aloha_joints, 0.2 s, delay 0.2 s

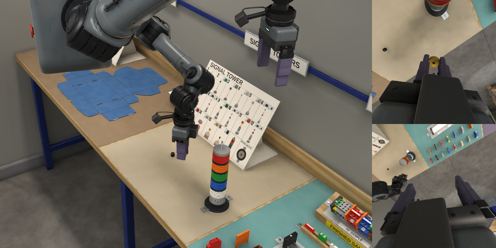R joints -34 137 45 112 -75 34 147, 445 -295 644, 0 0 -100, 0 -100 0, 94. L joints 44 11 -84 88 -83 -45 131, 314 -7 208, 0 0 -100, -52 -86 0, 23. Torso joints 735. Base. Camera -47 -1212 1160, 24 80 -55, 96 -27 3
[0.776, 0.185, -1.464, 1.533, -1.454, -0.779, 2.282, 0.25, -0.589, 2.382, 0.779, 1.952, -1.304, 0.596, 2.568, 1.00, 0.735, 0.000, 0.000, 0.000]

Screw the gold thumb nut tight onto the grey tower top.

[1.149, 0.109, -1.656, 1.573, -1.444, -0.418, 2.482, 0.14, -0.589, 2.382, 0.779, 1.952, -1.305, 0.596, 2.567, 1.00, 0.735, 0.000, 0.000, 0.000]
